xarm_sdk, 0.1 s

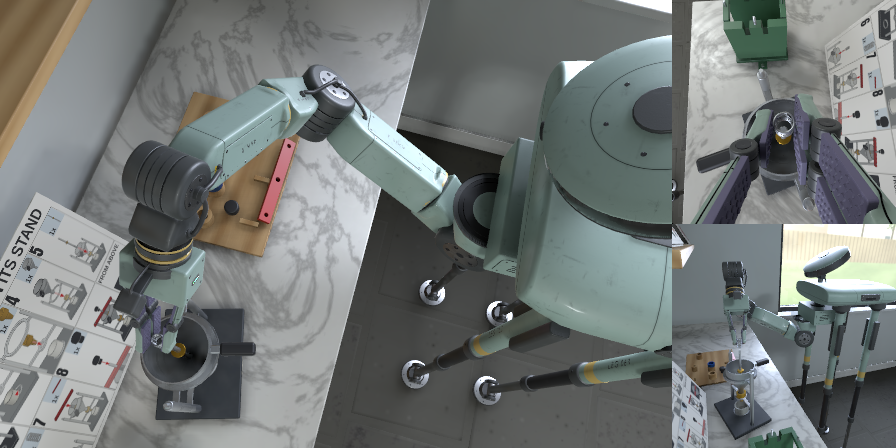R 647 333 322, 4 57 -82, 100 -7 0, 16. Base. Camera 428 382 1045, 4 -34 -94, -97 -26 5
arm.set_servo_cartesian([647.0, 333.3, 322.2, 179.9, -35.2, 85.9])
arm.set_gripper_position(115)
base.move(0.0, 0.0, 0.0)

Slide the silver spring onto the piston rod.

arm.set_servo_cartesian([646.0, 333.3, 313.2, 179.9, -35.2, 85.9])
arm.set_gripper_position(90)
base.move(-0.2, -0.1, 0.0)
